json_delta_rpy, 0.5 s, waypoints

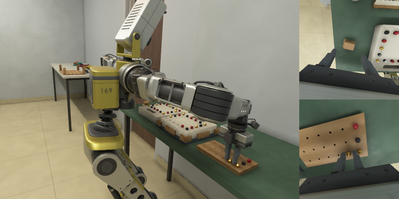R 361 -373 25, 0 0 -100, 19 -98 0, 23. L 303 436 109, 0 0 -100, 0 -100 0, 76. Base. Camera -187 -879 429, 35 90 -27, 93 -35 5

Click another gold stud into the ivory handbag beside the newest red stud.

{"right": {"position": {"x": -0.5, "y": 0.6, "z": -3.0}, "rotation": {"roll": 0.0, "pitch": 0.0, "yaw": -0.1}, "grip": 0.00}, "left": {"position": {"x": 0.0, "y": 0.0, "z": -0.2}, "rotation": {"roll": -0.1, "pitch": 0.0, "yaw": 0.0}}, "base": {"forward": 0.1, "left": 0.0, "turn_left": 0.0}}
